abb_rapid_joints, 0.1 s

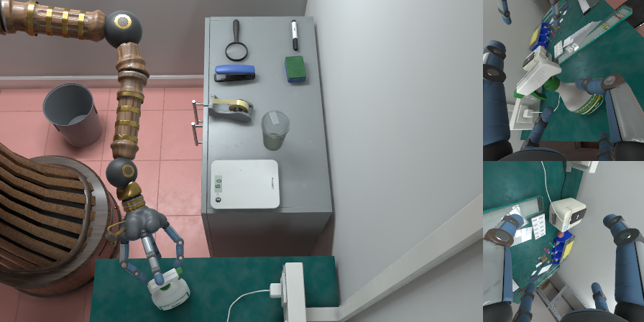R joints 98 75 -83 118 37 -66 68, 661 -715 272, 70 -42 -57, 34 -51 79, 195, tips 0 -110 179, 109 0 179, 0 109 179, -109 0 179. L joints 8 79 -102 99 -154 30 -31, 632 -382 153, 33 -82 -47, -93 -38 0, 71, tips 0 46 179, 135 0 166, 0 -44 179, -136 0 166. Torso joints 286. Camera 840 -670 1470, 1 42 -91, 100 -1 1
T_ROB_R: MoveAbsJ [98.0,74.9,-83.1,117.8,36.9,-66.4,68.4], vmax, fine, tool0;
T_ROB_R: g_MoveTo 195.4;
T_ROB_R: Set_thumb [0.0,-109.7,178.9];
T_ROB_R: Set_index [109.4,0.0,179.0];
T_ROB_R: Set_middle [0.0,109.5,179.0];
T_ROB_R: Set_ring [-109.4,0.0,179.0];
T_ROB_L: MoveAbsJ [7.5,79.1,-102.4,98.8,-153.9,29.9,-30.7], vmax, fine, tool0;
T_ROB_L: g_MoveTo 70.9;
T_ROB_L: Set_thumb [0.0,46.0,178.9];
T_ROB_L: Set_index [134.8,-0.2,166.4];
T_ROB_L: Set_middle [0.0,-44.5,178.7];
T_ROB_L: Set_ring [-136.1,-0.1,166.0];
Set_torso [286.5];

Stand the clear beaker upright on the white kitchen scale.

T_ROB_R: MoveAbsJ [98.0,74.9,-83.1,117.7,36.9,-66.4,68.3], vmax, fine, tool0;
T_ROB_R: Set_thumb [0.0,-109.6,178.9];
T_ROB_R: Set_middle [0.0,109.4,179.0];
T_ROB_L: MoveAbsJ [11.3,79.7,-102.4,104.2,-153.7,31.6,-30.8], vmax, fine, tool0;
T_ROB_L: g_MoveTo 79.8;
T_ROB_L: Set_thumb [0.0,49.5,178.4];
T_ROB_L: Set_index [144.2,-0.2,159.1];
T_ROB_L: Set_middle [0.5,-49.5,178.8];
T_ROB_L: Set_ring [-144.1,-0.1,159.0];
